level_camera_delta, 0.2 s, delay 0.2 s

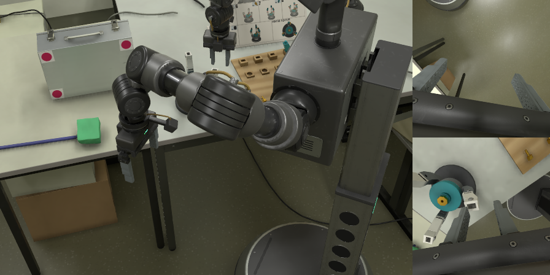R 11 1277 1636, 0 100 1, 98 0 -21, 42. L -187 1011 921, 0 100 0, -42 0 -91, 110. Base. Camera 1494, -2 71 70, 100 3 0

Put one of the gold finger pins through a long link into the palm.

R583548501500472500494 L500499501500500500500 B500500500
